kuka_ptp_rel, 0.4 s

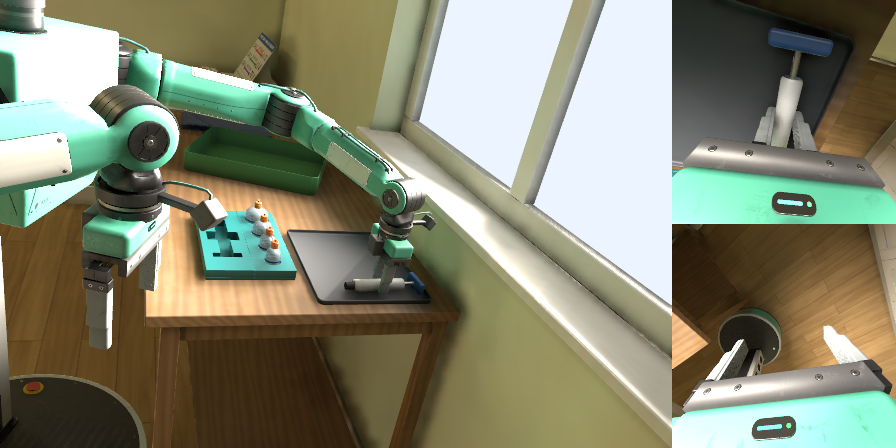R joints 132 79 -116 125 -75 98 -135, 421 -397 241, 0 0 -100, 0 -100 0, 110. L joints 83 24 -95 63 88 -80 66, 737 179 20, -1 0 -100, 45 -89 0, 25. Torso joints 579. Base. Camera 652 -928 633, -3 91 -41, 98 11 18

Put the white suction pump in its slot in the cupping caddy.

R: PTP_REL {A1 0.02, A2 0.05, A3 0.00, A4 0.04, A5 -0.01, A6 0.01, A7 0.00}
L: PTP_REL {A1 0.66, A2 0.26, A3 0.39, A4 0.59, A5 0.17, A6 -0.84, A7 0.27}
L: GRIP(20.6)
